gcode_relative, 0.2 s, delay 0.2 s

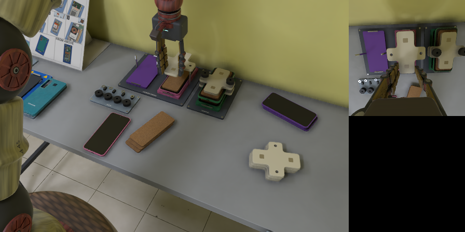R 683 129 100, 0 -1 -100, 15 -99 1, 47. Base. Camera 23 -338 744, 56 39 -73, 56 -83 -2

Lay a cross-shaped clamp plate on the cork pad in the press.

G91 G1 X0.0 Y0.0 Z0.0 A0.0 B0.0 C0.0 S43.2
